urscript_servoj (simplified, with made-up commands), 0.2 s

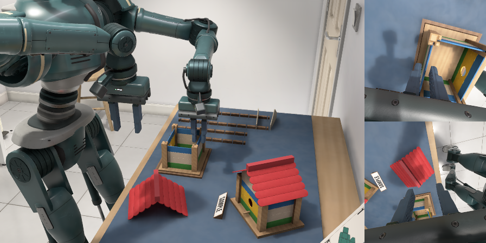R joints 131 56 -125 126 -68 74 -39, 354 -208 1083, -2 9 -100, -99 -17 0, 40. L joints 78 24 -91 98 -102 86 -5, 432 54 936, 0 1 -100, -99 -17 0, 16. Torso joints 456. Base. Camera 813 -945 1513, -36 82 -44, 92 39 -1
right: servoj([2.2822, 0.9770, -2.1771, 2.2002, -1.1952, 1.2918, -0.6844])
right: rq_move(161)
left: servoj([1.3606, 0.4160, -1.5877, 1.7157, -1.7805, 1.5047, -0.0908])
left: rq_move(218)
set_torso([0.456])
set_base([0.000, 0.000, 0.0000])

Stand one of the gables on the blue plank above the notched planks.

right: servoj([2.2822, 0.9759, -2.1768, 2.2003, -1.1949, 1.2916, -0.6836])
left: servoj([1.4062, 0.4547, -1.5530, 1.7443, -1.7293, 1.5495, -0.1085])
left: rq_move(194)
set_base([0.000, 0.000, 0.0001])
